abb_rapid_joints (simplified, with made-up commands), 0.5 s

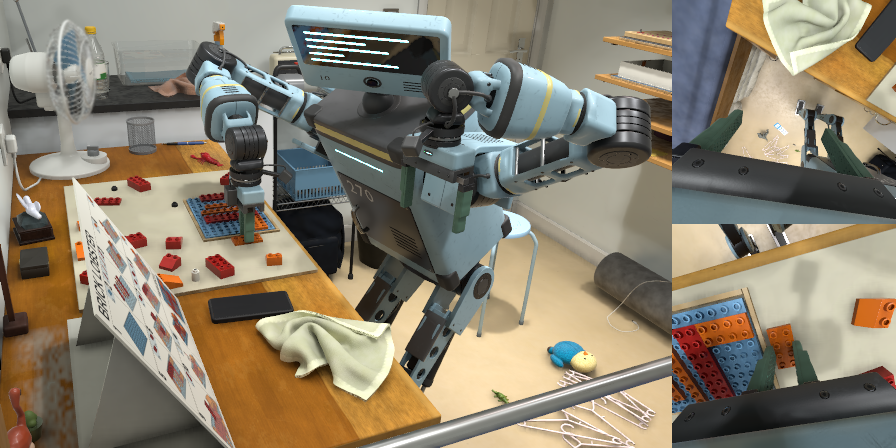R joints 149 21 -113 112 -67 70 95, 427 -62 28, 0 0 -100, 25 97 0, 25. L joints 37 121 22 116 131 -100 34, 333 384 227, 0 0 -100, 0 -100 0, 110. Torso joints 379. Base. Camera 1057 1035 645, -57 -71 -42, -79 61 5
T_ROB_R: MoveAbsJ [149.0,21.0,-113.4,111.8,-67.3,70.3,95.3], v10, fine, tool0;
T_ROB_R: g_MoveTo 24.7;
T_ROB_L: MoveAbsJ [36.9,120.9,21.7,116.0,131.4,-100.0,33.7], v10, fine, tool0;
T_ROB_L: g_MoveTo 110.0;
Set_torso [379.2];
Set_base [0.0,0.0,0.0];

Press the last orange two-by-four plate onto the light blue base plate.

T_ROB_R: MoveAbsJ [150.5,23.1,-109.9,110.6,-64.6,74.7,86.7], v40, fine, tool0;
T_ROB_R: g_MoveTo 0.0;
T_ROB_L: MoveAbsJ [36.8,121.1,21.7,116.0,131.4,-99.9,33.7], v10, fine, tool0;
Set_base [-0.1,-0.1,0.0];
